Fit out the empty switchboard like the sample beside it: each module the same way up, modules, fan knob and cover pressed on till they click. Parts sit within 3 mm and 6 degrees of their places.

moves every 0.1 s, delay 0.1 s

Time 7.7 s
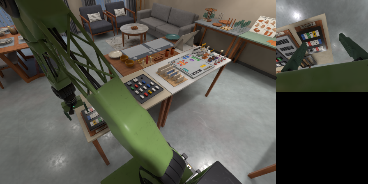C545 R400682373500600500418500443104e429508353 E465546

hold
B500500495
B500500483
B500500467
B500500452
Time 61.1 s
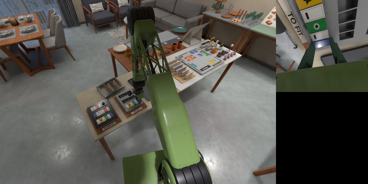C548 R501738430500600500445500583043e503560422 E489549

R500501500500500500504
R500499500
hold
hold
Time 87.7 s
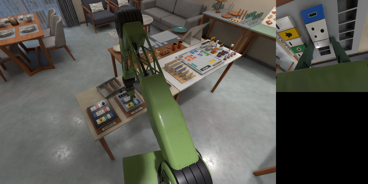C548 R481738438500600500445500583054e489561417 E489549

R506479502
R518475507500499500500
R535482515
R549491522500498500500
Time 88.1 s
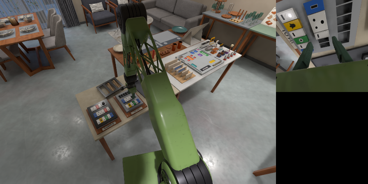C548 R487730440500600501444500583060e493555416 E489549

R558496525500498500500
R560499526500498500500
R560501526500497500500
R558501525500497500500
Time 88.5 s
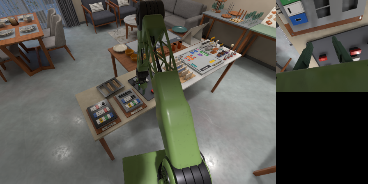C548 R515729452500600500441500581060e520554422 E489549

R554501523500498500500
R546504520500498499500
R537508516500498499500
R525512511
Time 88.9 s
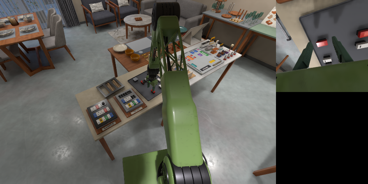C548 R534730460500600500438500579060e534556424 E489549

R513514505500499500500
R504511502
R500505500
hold
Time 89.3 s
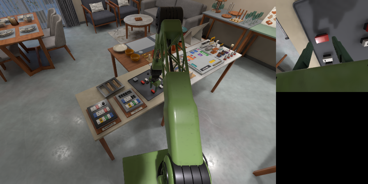C548 R539735463500600500437500578060e540562427 E489549

R500500500
hold
R500504500
R500511501
R500516501
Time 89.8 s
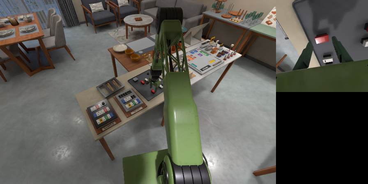C548 R539737463500600500437500578060e540563428 E489549

R501516501
R500511501501500500478
hold
hold
